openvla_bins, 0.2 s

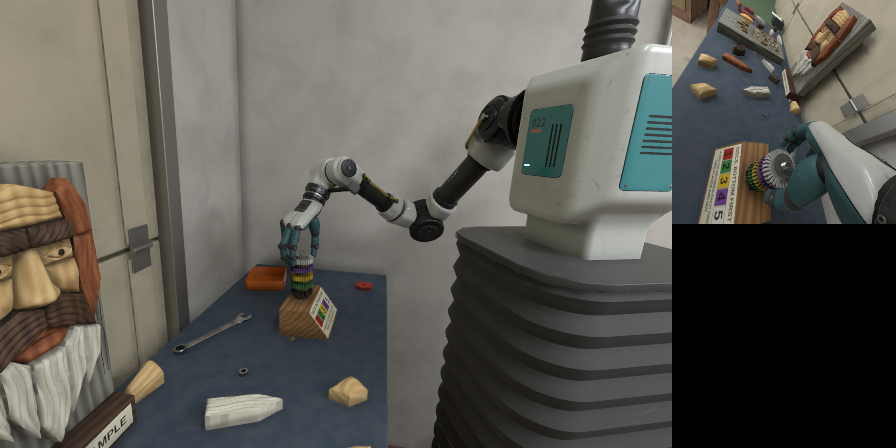R -82 78 801, -3 97 22, -60 16 -78, 65, tips 15 7 125, 24 87 126, 6 87 125, -10 40 66, -21 39 60. Base. Camera 1275, 4 -97 -23

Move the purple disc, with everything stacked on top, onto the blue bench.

127 139 131 128 128 128 171 128 128 128 128 128 128 128 128 128 128 128 128 128 128 128 128 128 128
